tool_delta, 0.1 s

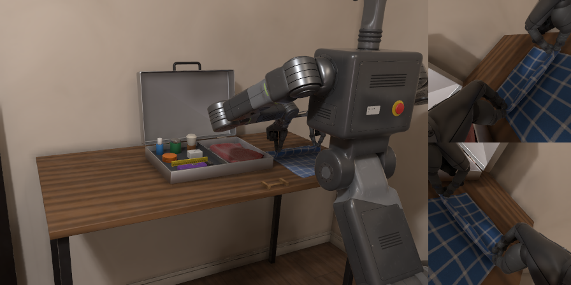R 477 509 1651, 1 100 0, -66 1 75, 0, tips 15 33 124, 23 47 125, 7 48 125, -10 43 56, -22 42 51. L 296 508 1560, 0 100 -1, 14 -1 -99, 0, tips 15 -40 125, 25 -51 126, 7 -51 126, -10 -43 56, -22 -42 51. Base. Camera 560, 1 30 95, 100 -4 0

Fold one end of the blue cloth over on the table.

R505486522500500500500t501516495i497493497m498493496r499500500l500500500 L505517523500500500500t502480492i497510496m498509496r500500500l500500500 B500500500
